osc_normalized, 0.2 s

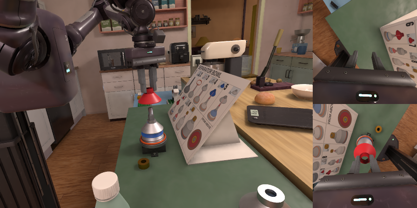R 381 -133 1050, 0 -1 -100, -93 -35 1, 26. L 418 134 1002, 0 0 -100, 77 -64 0, 40. Base. Camera 291 -671 1179, 19 93 -32, 97 -22 -7

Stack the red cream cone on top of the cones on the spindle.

[-0.001, 0.004, -0.076, 0.000, 0.000, 0.000, 0.64, 0.007, 0.002, -0.003, 0.000, 0.000, 0.000, 0.27, 0.000, 0.000, 0.000]
